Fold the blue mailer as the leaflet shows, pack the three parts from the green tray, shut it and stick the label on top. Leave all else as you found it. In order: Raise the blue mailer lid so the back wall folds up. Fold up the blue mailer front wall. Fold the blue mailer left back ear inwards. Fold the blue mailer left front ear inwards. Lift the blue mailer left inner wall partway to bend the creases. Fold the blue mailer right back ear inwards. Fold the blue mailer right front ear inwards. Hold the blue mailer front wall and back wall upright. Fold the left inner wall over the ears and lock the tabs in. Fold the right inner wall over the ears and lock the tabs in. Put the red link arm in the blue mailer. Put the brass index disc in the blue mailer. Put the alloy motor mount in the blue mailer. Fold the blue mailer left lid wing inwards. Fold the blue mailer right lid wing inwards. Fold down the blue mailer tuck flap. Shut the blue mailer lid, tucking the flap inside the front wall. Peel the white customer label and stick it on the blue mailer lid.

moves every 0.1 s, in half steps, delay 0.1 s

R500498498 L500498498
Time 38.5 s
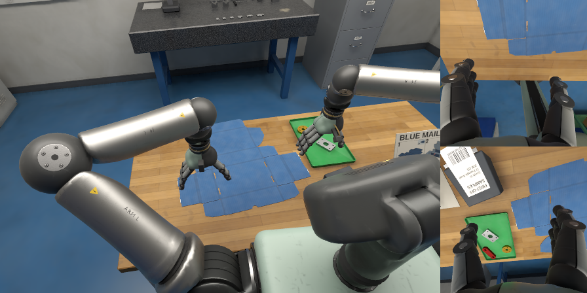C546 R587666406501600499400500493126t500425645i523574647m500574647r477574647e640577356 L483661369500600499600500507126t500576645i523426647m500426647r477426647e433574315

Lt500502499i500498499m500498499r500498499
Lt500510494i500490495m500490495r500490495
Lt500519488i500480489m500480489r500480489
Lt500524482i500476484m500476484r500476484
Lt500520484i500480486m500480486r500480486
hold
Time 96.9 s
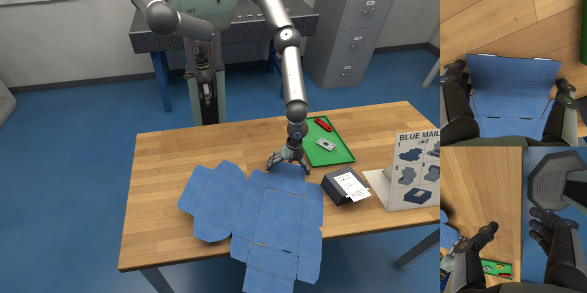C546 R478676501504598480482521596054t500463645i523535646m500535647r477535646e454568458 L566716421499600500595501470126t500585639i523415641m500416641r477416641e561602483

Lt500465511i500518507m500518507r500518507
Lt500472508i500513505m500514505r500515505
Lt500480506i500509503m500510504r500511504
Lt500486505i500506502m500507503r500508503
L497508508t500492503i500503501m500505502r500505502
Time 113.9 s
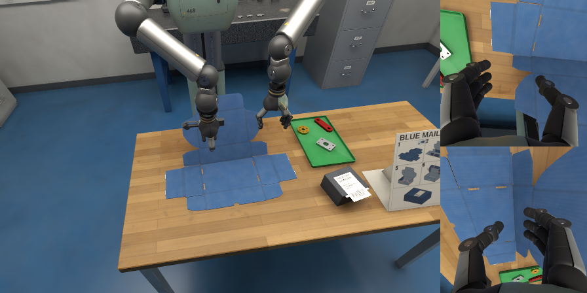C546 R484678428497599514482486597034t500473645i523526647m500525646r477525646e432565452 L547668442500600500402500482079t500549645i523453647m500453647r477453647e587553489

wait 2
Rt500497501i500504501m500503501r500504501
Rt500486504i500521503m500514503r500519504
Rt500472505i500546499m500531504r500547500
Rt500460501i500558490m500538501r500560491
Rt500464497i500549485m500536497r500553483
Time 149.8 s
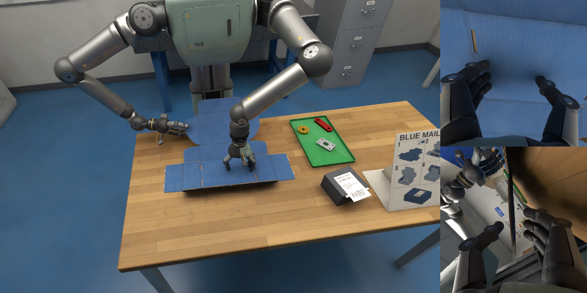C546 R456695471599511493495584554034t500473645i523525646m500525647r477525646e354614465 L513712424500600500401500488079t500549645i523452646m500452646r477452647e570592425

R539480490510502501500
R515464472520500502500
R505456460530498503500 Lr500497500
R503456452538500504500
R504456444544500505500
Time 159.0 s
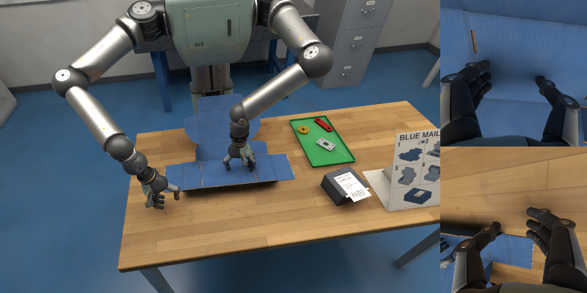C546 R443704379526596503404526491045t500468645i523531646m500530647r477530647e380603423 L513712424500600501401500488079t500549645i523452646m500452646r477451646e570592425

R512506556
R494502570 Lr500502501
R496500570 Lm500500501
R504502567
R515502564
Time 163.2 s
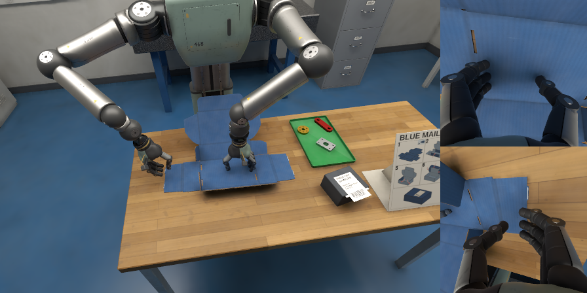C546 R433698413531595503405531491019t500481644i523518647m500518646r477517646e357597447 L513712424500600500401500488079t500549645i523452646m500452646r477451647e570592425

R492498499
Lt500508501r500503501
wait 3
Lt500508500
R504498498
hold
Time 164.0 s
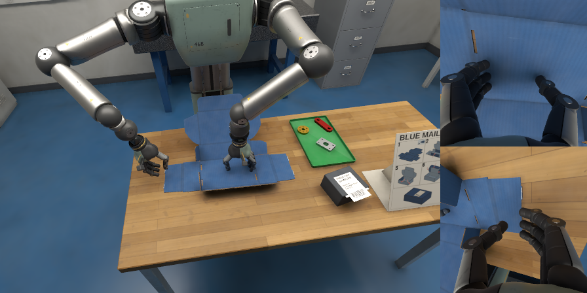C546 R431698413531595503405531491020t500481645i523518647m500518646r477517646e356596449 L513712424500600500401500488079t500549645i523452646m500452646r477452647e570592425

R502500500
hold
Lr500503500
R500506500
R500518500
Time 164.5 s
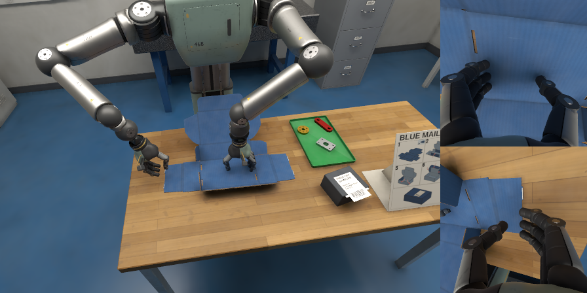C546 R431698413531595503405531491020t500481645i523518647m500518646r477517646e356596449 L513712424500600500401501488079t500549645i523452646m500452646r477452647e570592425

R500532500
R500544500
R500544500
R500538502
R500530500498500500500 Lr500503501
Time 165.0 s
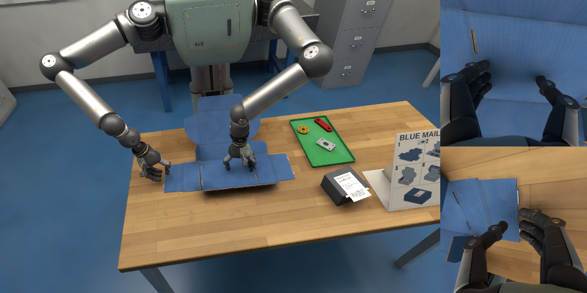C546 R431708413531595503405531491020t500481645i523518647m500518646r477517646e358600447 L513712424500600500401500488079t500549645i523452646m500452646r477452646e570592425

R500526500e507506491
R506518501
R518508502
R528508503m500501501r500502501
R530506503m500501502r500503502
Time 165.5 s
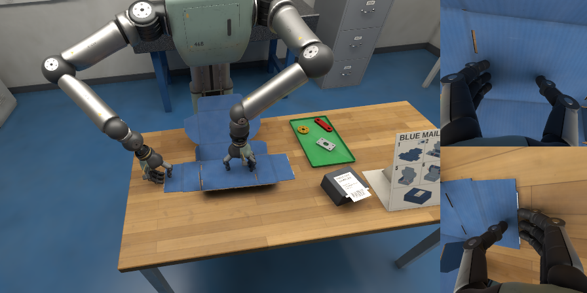C546 R433712413531595502405531491019t500481645i523516646m500517645r477516645e359602445 L513712424500600500401500488080t500549645i523452646m500452646r477452647e570592425

R528506505i500502501m500502502
R524508505
R520506504r500500501
R518498504i500497500
R518488504501498492500i500496500m500497500r500498501
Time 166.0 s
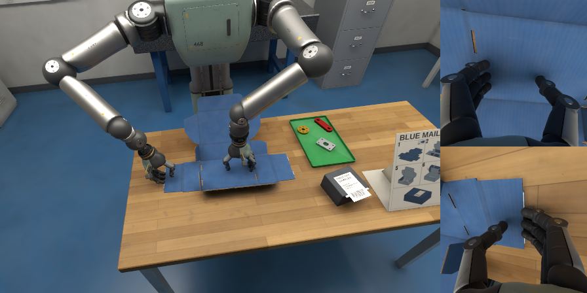C546 R435711413529596502405529492023t500481645i523522647m500521647r477522647e361602443 L513712424501600500401501488079t500549645i523452646m500452646r477451647e570592425

R516480504501498488500i500494499r500495500
R516472504500500484500i500491498m500493499r500493499
R520466504500500480500i500489497m500492498r500491498
R528460505503498476500i500487496m500490497r500490497
R536458506503498474500i500486496m500489497r500488497
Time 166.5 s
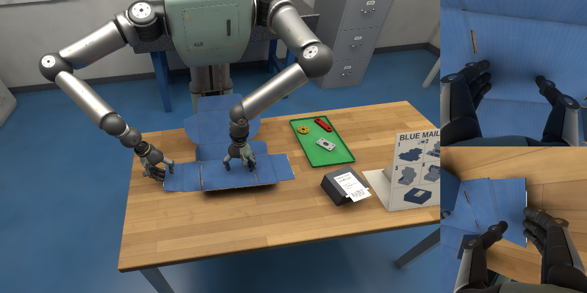C546 R436705413538592503408539492026t500480645i523526649m500524648r477525649e358600447 L513712424501600500401501488079t500549645i523452646m500452646r477451647e570592425

R542460507501498470500i500484495m500488496r500487496 Lr500504500
R549462508502498468500i500484495m500487497r500486496 Lr500505500
R545476507503498474500i500486495m500489498r500488496
R526494505 Lt500509500
R510500503501500494500i500497499m500501502r500499500 Lt500508501
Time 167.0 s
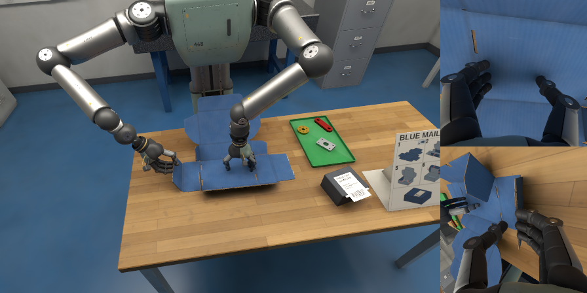C546 R444695414556583505418557492011t500480645i523510644m500509643r477511644e355597451 L514712424500600500401500488079t500550645i523452646m500453646r477452646e570592425

Ri500500501m500505503r500506502 Lr500504501
Ri500503502m500507504r500507503
R490504501500500496500t500497500i500507502m500512504r500509502
R472508499501500490500t500494500i500512502m500518504r500510501 Lr500504501
R460516497501500488500t500493500i500513502m500521504r500509500 Lm500499500
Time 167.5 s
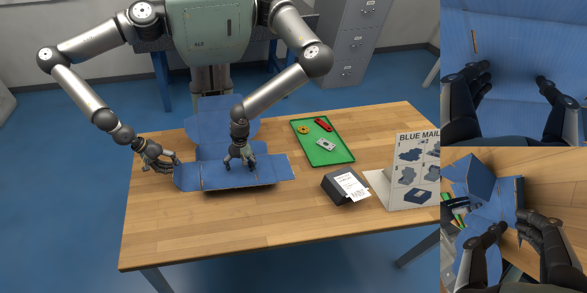C546 R443695414558581505419558492012t500480645i523512645m500510644r477517646e354596452 L514712424500600500401500488079t500549645i523452646m500453646r477452646e570592425

R456522497501500490500i500510501m500520503
R460526495501500494500i500506500m500515501
R464534496i500502500m500501499
R476540497m500495499
R488544499m500493499
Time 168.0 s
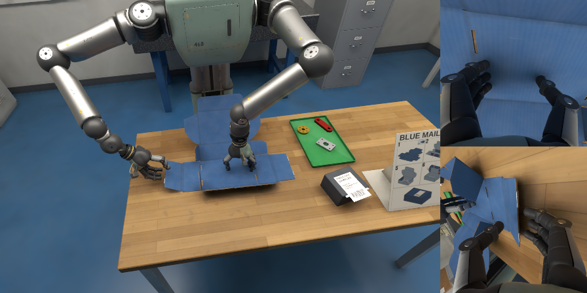C546 R432703413564577505424564492041t500473645i523526647m500532647r477525646e352597456 L513712424500600500401500488080t500549645i523452646m500452646r477452647e570592425

R508534501
R534516504500500500500
R554502506
R558498507m500499500
R556498506 Lt500507500
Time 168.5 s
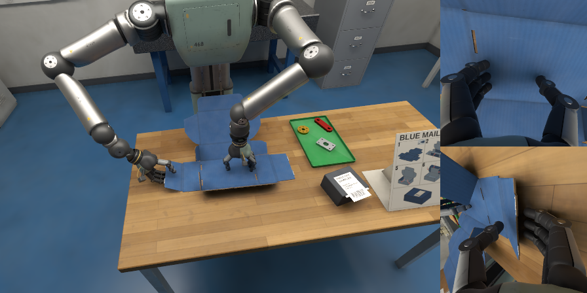C546 R439709414564576506424564492035t500473645i523526647m500526647r477525646e355602452 L513712424500600500401500488080t500549645i523452646m500452646r477452647e570592425

R552498506 Lr500503501
R546494503e514508480
R538486504
R530478503
R522470502
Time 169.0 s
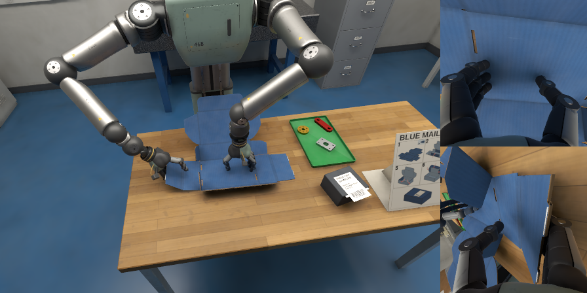C546 R451707415564577505424564492035t500473645i523526647m500526647r477526646e358604448 L513712424501600501401501488080t500549645i523452646m500452646r477452647e570592425

R522460502
R526454503i500498499 Lt500508500
R532456504r500498500
R538458504m500498499
R540464505 Lr500504500
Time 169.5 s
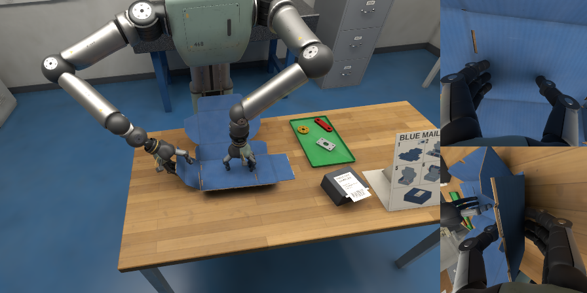C546 R458696415564577505424564492036t500473645i523526646m500527647r477526647e358602447 L513712424501600501401501488080t500549645i523452646m500452646r477452647e570592425

R538472504i500498500r500498500
R516480502m500498500
R476486497r500498500
R444490494m500499500 Lt500507501r500503501
R432488494i500500501m500501500
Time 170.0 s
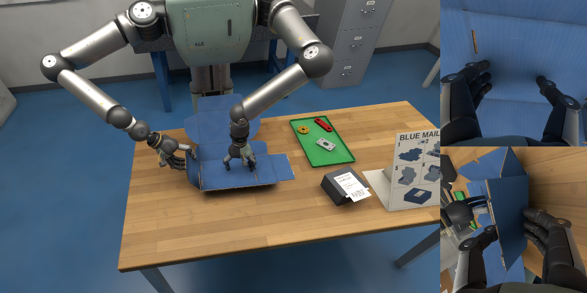C546 R459690416564577505424564492034t500473645i523525646m500525646r477525647e358600447 L514712424501600500401501488080t500550644i523452646m500452646r477452646e570592425

R428484494i500501500m500501500r500501500
R426478492r500501500 Lt500507501
R442482493
R474492497502500500500
hold
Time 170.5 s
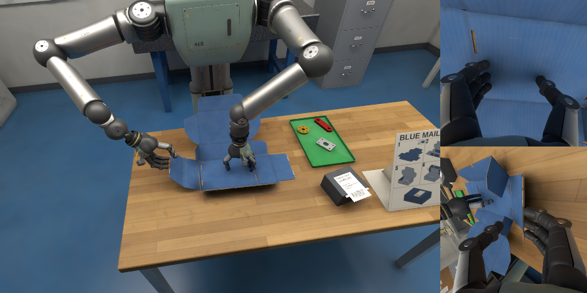C546 R442685414564577505424564492035t500473645i523525646m500525646r477525647e351592457 L513712424500600500401500488080t500549645i523452646m500452646r477452646e570592425

hold
hold
R498476502500500502500
R500454502499500508500
R514454502498500522500
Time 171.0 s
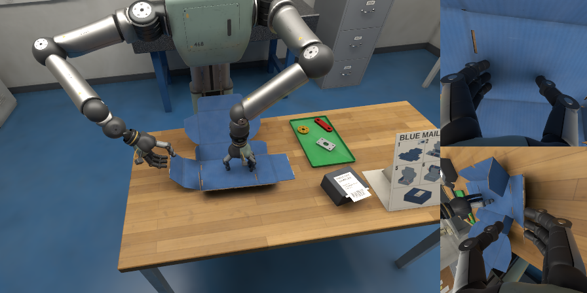C546 R441682414563577505423563493035t500473645i523526646m500526646r477526647e351591458 L513712424500600500401500488080t500549645i523452646m500452646r477452646e570592425

R528466503498500534500t500498500i500502500m500502500r500502500 L500522504t500510500i500498500m500498500r500502501
R544478505497500540500t500494500i500505500m500505500r500505500e539510422 L500510504r500501501
R558488507497500542500t500491500i500508500m500508500r500508500e565514391 L500492504t500511500r500500501
R577500509495500540500t500489500i500511500m500511500r500511500 L500470504t500511500
R593512513496500534500t500488500i500512500m500512500r500512500 L500446504t500501500r500498499
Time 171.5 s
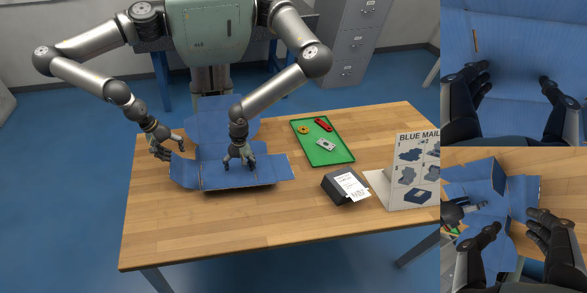C546 R451676414535594503407535492046t500468645i523531646m500531646r477531647e358592443 L513711424502600501401502488089t500557645i523450646m500450646r477452647e569592425

R605518518497500528500t500487500i500512500m500512500r500512500e646508368 L503420506t500495500r500498499e506440499
R605522518497500526500t500487500i500512500m500512500r500512500e659478381 L511408507500500500500t500494500e521430506
R603524516497500524500t500491500i500508500m500508500e675458399 L535414510499500506500t500495500e556436519
R601530516497500524500e684454422 L563432515499500510500t500496500i500502500m500502500r500502500
R587544512498500522500e673468451 L587458518498502514500t500494500i500506500m500506500r500506500
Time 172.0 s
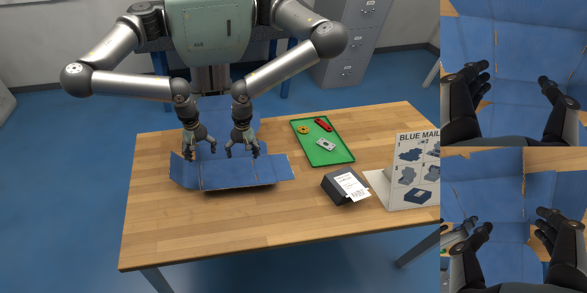C546 R478682417510599501401510491077t500452645i523547647m500547647r477547647e397591410 L518690425500600500401500488086t500554645i523450646m500450646r477450647e576577426

R567560510498500516500e631502479 L600480524500502514500t500491500i500509500m500509500r500509500
R538564506e573526494 L600486524500502516500t500489500i500511500m500511500r500511500e638506598
R509556505e526534501 L598488523498502516500t500490500i500512500m500511500r500511500e637524618
R496530504e504524502 L593494529498502516500i500511500m500512500r500511500e622532633
R496508502 L591498535498502514500t500494500i500505500m500505500r500505500e599530638
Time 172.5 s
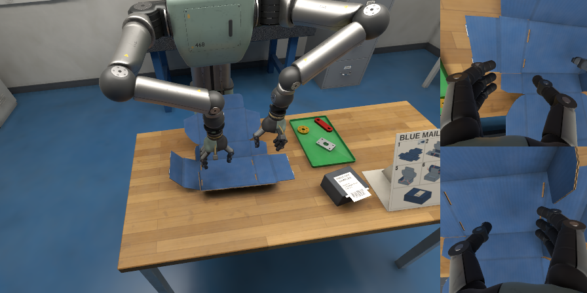C546 R490696418500600500400500491079t500451645i523548647m500548647r477548647e427591403 L545684430485599498402485490062t500542645i523463646m500463646r477463647e612574450

R498502502500500500500 L578512553499502512500t500492500i500505500m500505500r500505500e574534629
Re502502500 L563526570499500510500t500495500e552540623
L549538580499500506500t500495500e536538611
L539540581500500504500
L528534570500500504500t500491498i500505499m500505499r500505499
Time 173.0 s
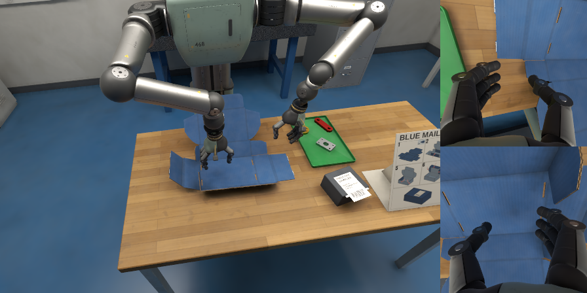C546 R490697418500600500400500491079t500451645i523548647m500548647r477548647e427592403 L564690447476597498403476491048t500535645i523469646m500469647r477469647e632584486

L518526552t500497500i500501500m500501500r500501500
L509514529t500499500i500499500e504510533
hold
R498498500 L498500502502500500500m500499500r500499500
Lm500499500r500499500
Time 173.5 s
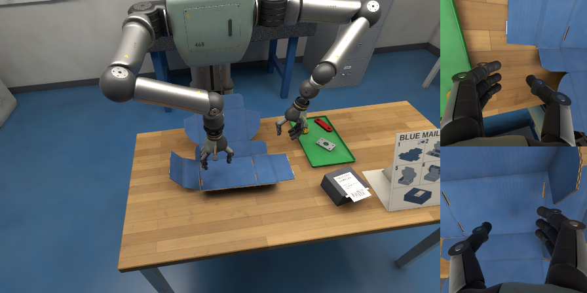C546 R490697418500600500400500491079t500451645i523548647m500548647r477548647e426592403 L568695456474597497404474491043t500532645i523470646m500470646r477470647e634587500

hold
hold
hold
R496498504 L498498502
L496498502
hold
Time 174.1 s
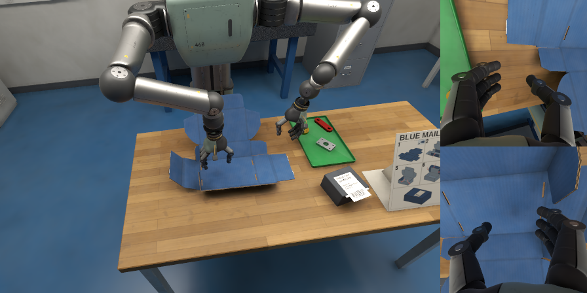C546 R489697418500600500400500491079t500451645i523548647m500548647r477548647e426592403 L568695456474597498404474491044t500532645i523470646m500470646r477470647e634587500

hold
hold
R498514502 L489508509
R498530500 L478518516
R498544498498498500500 L469528523
R500552496 L463536528498498500500
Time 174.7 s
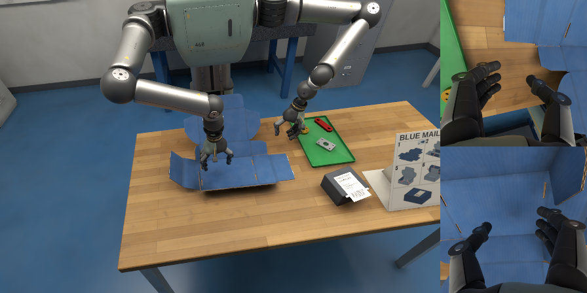C546 R489700418500600500400500491079t500451645i523548647m500548647r477548647e426594404 L565697458474597498404474491044t500532645i523470646m500470646r477470647e634588498

R500548498 L455538527490498499500e495532489
R500538500 L451538523482498498500e494538497
R500528502 L448536516472496499500
R498524502 L453528505466496498500
R498518502 L476512477478496498500e493530505
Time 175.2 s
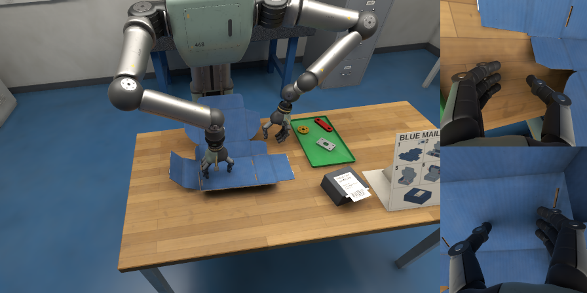C546 R490712417500600500401500490079t500451645i523548647m500548647r477548647e429601405 L553708463475596485404474492044t500532645i523470646m500470646r477470647e632596496

R496520502 L496500447
L502494430502500500500
Rt500499500r500498501 L498488427508502501500
R496520502 L494484429514502502500
L487484434520502500500
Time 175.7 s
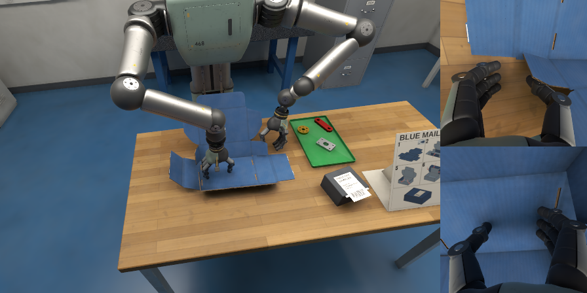C546 R490712417499600499401499490080t500451645i523548646m500548646r477549646e430601405 L551708450476595479404474493044t500532645i523470646m500470646r477470647e630600489

Rm500499501 L475484439522502501500t500501500
Rt500498501 L462484445520502500500
Rr500497501 L450488460512500499500e459502419
Ri500499501 L438492475506500501500e460506431
L434498493t500502500
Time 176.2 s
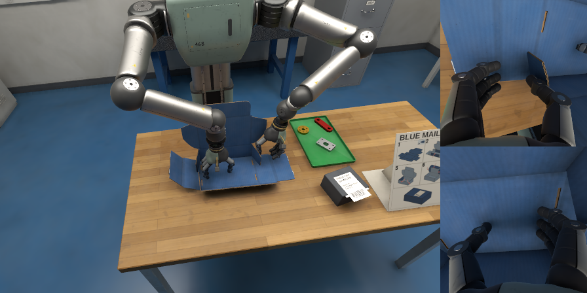C546 R490712417499600500401499490080t500451645i523548646m500548646r477549646e430602405 L543705436474596495404474490044t500531645i523470646m500470646r477470647e621600467

L437502507
Rm500499501 L445504520
R496522502r500497501 L457506527
L467508528
Rr500497502 L475506525502500498500
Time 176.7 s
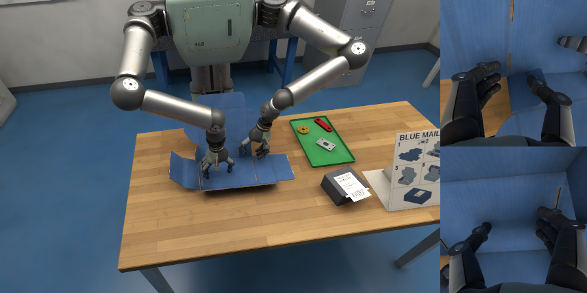C546 R490712417499600499401499490080t500451645i523548647m500548646r477549646e430602405 L528706439474596495404474490045t500532645i523470646m500470646r477470647e613605456

L490504499510502499500
L508502467520504502500
Rt500498500m500500501r500497501 L522498434526504503500
L531496421524502503500
Rr500496501 L543490424504500500500t500500501
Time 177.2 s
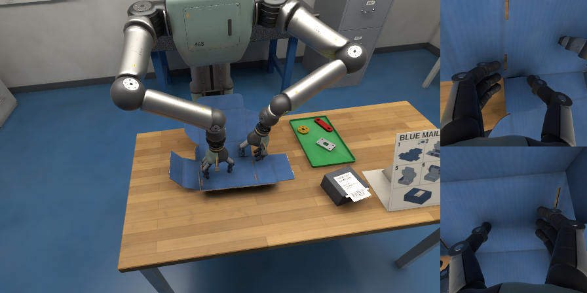C546 R490712417498600500401498490080t500450645i523548647m500548647r477548647e430602405 L527707435473596508404474489045t500533645i523470646m500470646r477470647e608605451

L559484440486498498500t500499500
L577478462478496498500t500499500e549464544
Ri500501500 L587476480480498498500e556466559
L591480480488498499500e548476558
Rm500501501 L590486472494498499500e533480544
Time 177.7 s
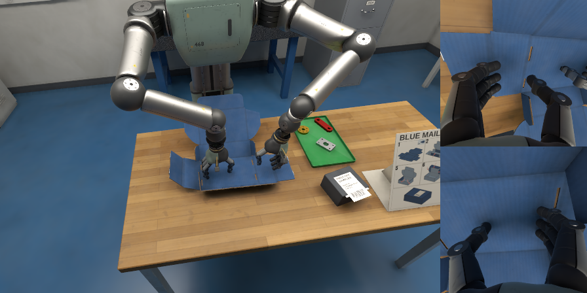C546 R490712417498600499401498490080t500450645i523547647m500547647r477548647e430601405 L545703420474596500404474490045t500533645i523470646m500470646r477470647e616597458

L585490463e519480524
L576492454e507482507
L552500433e485488472
Ri500501500 L526508414
L505512406
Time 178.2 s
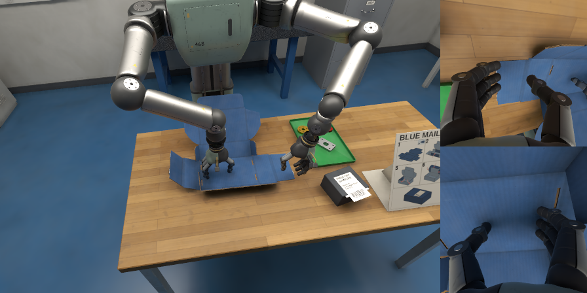C546 R490712417498600500401498490080t500450645i523548647m500548647r477548647e430601405 L566701408473596497404473490045t500532645i523470646m500470646r477470647e620592462

Rm500501500 L492516409500500498500
L461520435
L435524466500500498500
Rt500498501i500501500 L448516512
L474506551500500500500
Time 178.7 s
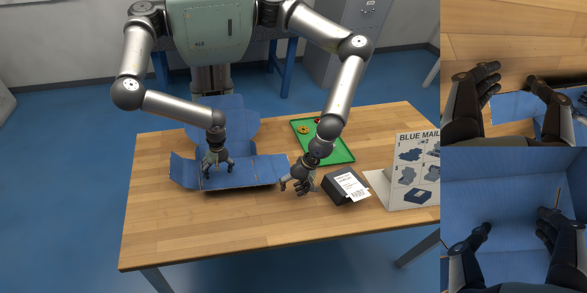C546 R490712417498600500401498490080t500450645i523548647m500548647r477548647e430601405 L560706388474597498404474490045t500532645i523470646m500470646r477470647e607597446

L490500569
Ri500502500 L488500569
Rm500502501 L480500566
L471500559
L458500550
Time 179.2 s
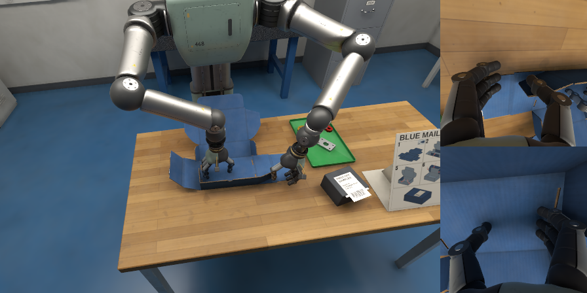C546 R490712417499600500401499490080t500451645i523548646m500548646r477549646e430601405 L555707405474597498404474490045t500532645i523470646m500470646r477470647e614597454

Rr500495501 L447500538
Rt500498500 L439500521
Ri500499500 L435500503
L435500485
L441500469
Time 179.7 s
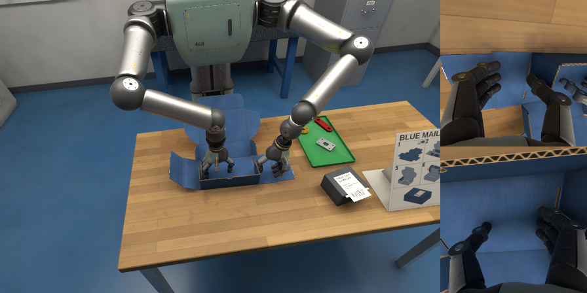C546 R490712417499600500401499490080t500451645i523549647m500548647r477549646e430601405 L541707413474596498404474490044t500532645i523470646m500470646r477470647e611600453

L456500463
Rt500498500r500495501 L470498460
L480498460t500501500
L486498464t500502500
L494500499
